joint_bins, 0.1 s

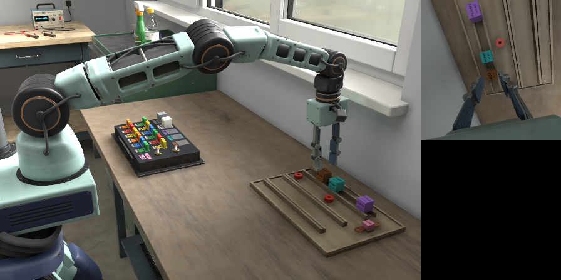R joints 10 69 21 41 -22 68 -85, 742 -43 89, 8 -2 -100, -100 0 -8, 43. Torso joints 370. Base. Camera -14 -897 645, 38 83 -41, 91 -42 0

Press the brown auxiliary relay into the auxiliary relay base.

128 129 128 129 128 127 128 79 128 128 128 128
